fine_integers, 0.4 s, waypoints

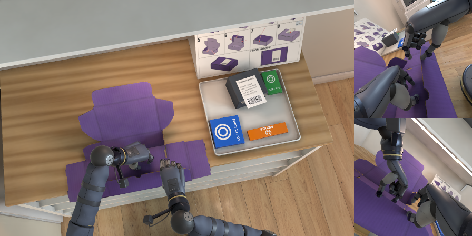R 495 13 869, 54 -1 -84, 84 -2 54, 12, tips 14 30 123, 15 70 125, 7 44 74, -10 40 66, -22 40 59. L 535 84 817, -15 -4 -99, -29 96 0, 14, tips 13 -27 123, 15 -68 125, 6 -43 73, -10 -41 64, -21 -40 59. Base. Camera 253 39 2115, 31 -9 -95, -25 -97 1
49464,1336,86919,19212,18705,5540,1205,1436,2989,12292,1516,7011,12535,669,4378,7395,-980,4032,6602,-2153,3953,5936,53548,8429,81685,4319,-29524,287,1376,1296,-2689,12343,1501,-6802,12465,593,-4328,7291,-961,-4066,6449,-2092,-3952,5858,0,0,0

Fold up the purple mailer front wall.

48133,1659,87182,18213,19412,6066,1877,1522,2347,12421,1510,6993,12530,662,4334,7341,-986,3998,6545,-2130,3903,5885,53259,8476,80486,4264,-29408,325,1582,1487,-2606,12424,1467,-6925,12492,625,-4331,7261,-975,-4073,6363,-2144,-3955,5778,1,0,1
